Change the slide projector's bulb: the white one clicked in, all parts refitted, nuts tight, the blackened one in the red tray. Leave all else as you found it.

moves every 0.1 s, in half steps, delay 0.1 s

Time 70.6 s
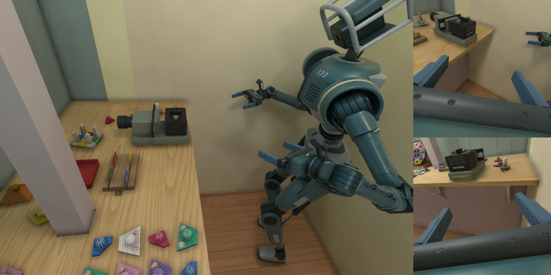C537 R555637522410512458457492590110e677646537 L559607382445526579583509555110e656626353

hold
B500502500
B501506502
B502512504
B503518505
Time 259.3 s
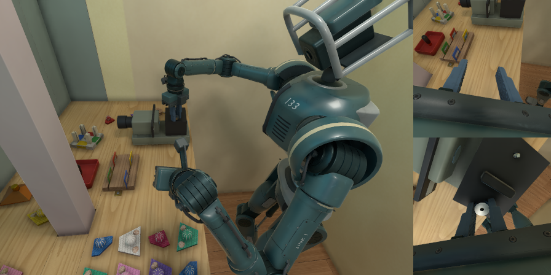C537 R476626447500600500576500565022e529582498 L479610356464554576593528524050e544640303

R499500502499610502500
R499500502499610502500
R499500502499610504500e505500506
R499500502499610504500
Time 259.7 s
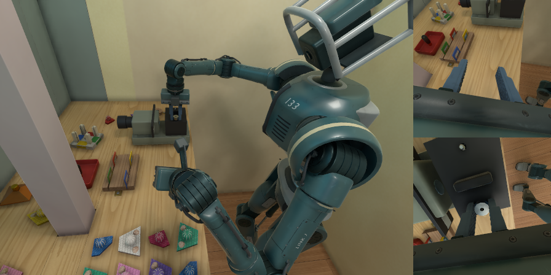C537 R476626447501600500599499487022e529582498 L479610356464554576593528524050e544640303

R501500503499610504500
R501500503499612504500
R501500503499612502500
R501500503501610503500e500498500
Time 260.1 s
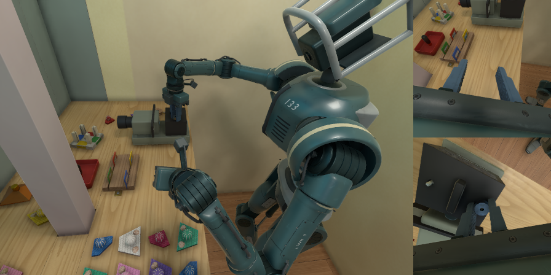C537 R476626447501600499557499418022e529584498 L479610356464554576593528524050e544640303

R501500503501610503500
R501500503501610503500
R502500501501610503500
R502500501499610502500
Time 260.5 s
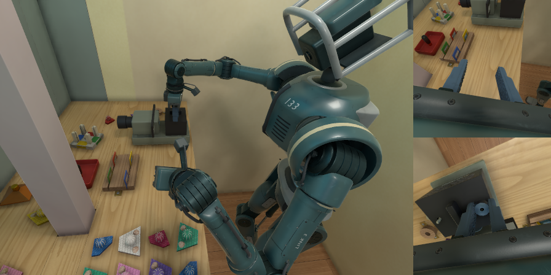C537 R476626447501600500479500402022e529584498 L479610356464554576593528524050e544640303

R502500501499610502500e503502503
R502500501499610502500
R502500501499610502500
R502500501499612502500
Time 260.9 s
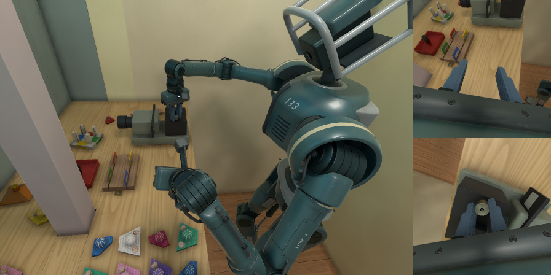C537 R476626447500600500414500449022e529586497 L479610356464554576593528524050e544640303

R502500501499612504500e500504500
R500500500499610504500
R500500500499602504512
R500500500499566502500
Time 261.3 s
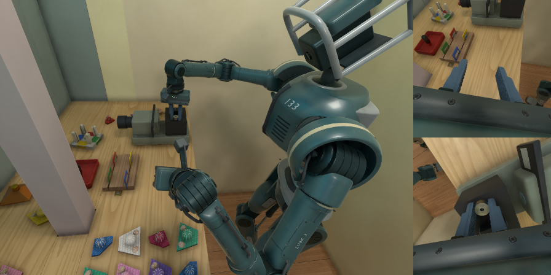C537 R476626447501600500404501529022e528587497 L479610356464554576593528524050e544640303

R500500500499518502500
R500500500499460502500
R500500500500414500500e503490505
R500500500501394498500
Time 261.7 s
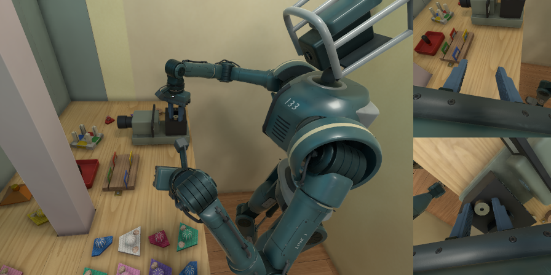C537 R476626447500600500404500527034e529587498 L479610356464554576593528524050e544640303

R500500500501390498500
R500500500501390498500
R500500500501390498500
R500500500501390498500e499488502
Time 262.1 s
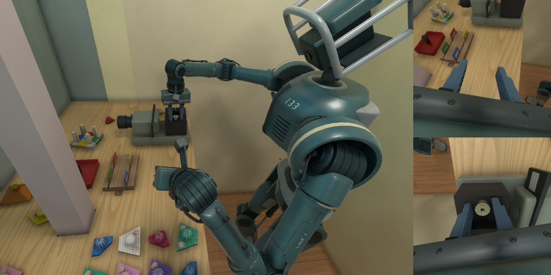C537 R476626447500600500415500448034e529586498 L479610356464554576593528524050e544640303

R500500500501388498500
R500498500501390498500
R500500500501390498500
R500500500502390501500
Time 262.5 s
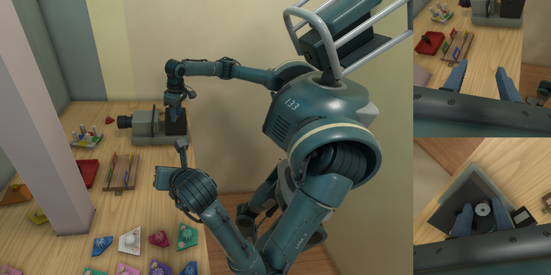C537 R476626447500600500481500402034e529584498 L479610356464554576593528524050e544640303

R500500500502390501500
R500500500501390498500e498490499
R500500500501390498500
R500500500501390498500
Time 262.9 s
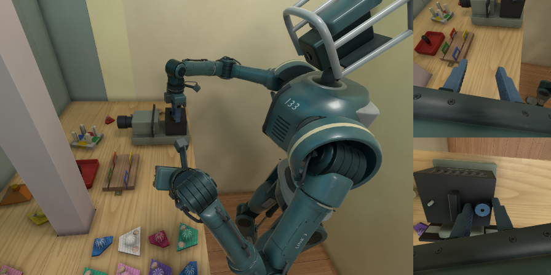C537 R476626447500600500559500420034e529583498 L479610356464554576593528524050e544640303

R500500500503388499500
R500500500503388499500
R500500500501390498500
R500500500501390498500e501490503
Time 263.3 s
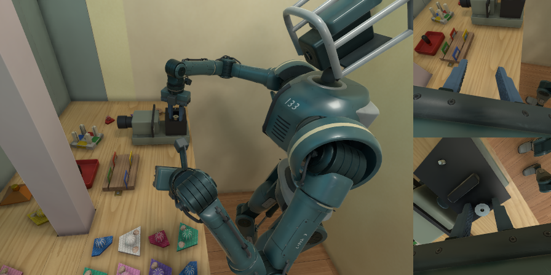C537 R476626447500600500600500490034e529583498 L479610356464554576593528524050e544640303

R500500500501390498500
R500500500501390498500
R500500500501390498500
R500500500501390498500
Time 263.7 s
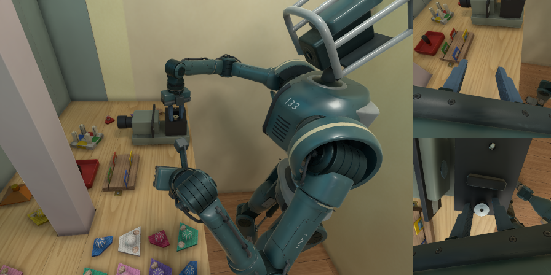C537 R476626448500600500575500566034e529581499 L479610356464554576593528524050e544640303

R500500500500390500500
R500500500500390500500e501492503
R500500500503390499500
R500500500503390499500
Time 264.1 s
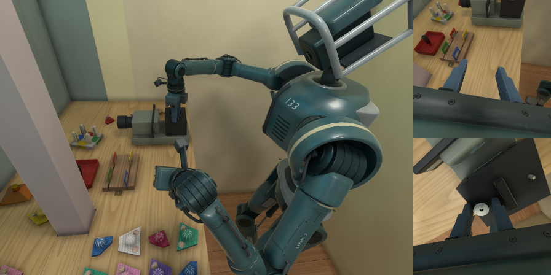C537 R476626447500600500502500600034e529580499 L479610356464554576593528524050e544640303

R500500500501396498479
R500500500500434500500
R500500500500474500500
hold
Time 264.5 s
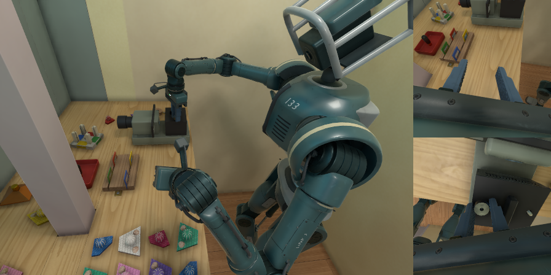C537 R476626447500600500445500583023e529581499 L479610356464554576593528524050e544640303

hold
R500500500500546500500
R500500500499592502500e500500500
R500500500499608502500
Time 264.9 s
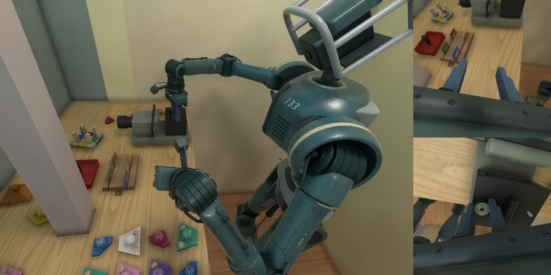C537 R476626447500600500464500593023e529581499 L479610356464554576593528524050e544640303

R497500501499608502500
R497500501499608502500e500500500
R499500502499610504500
R499500502499610504500
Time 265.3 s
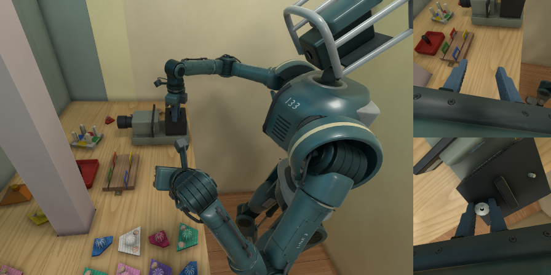C537 R476626447501600500543499590023e529581498 L479610356464554576593528524050e544640303

R499500502499610504500
R499500502499610502500e503502503
R499500502499608502500
R499500502499608504500
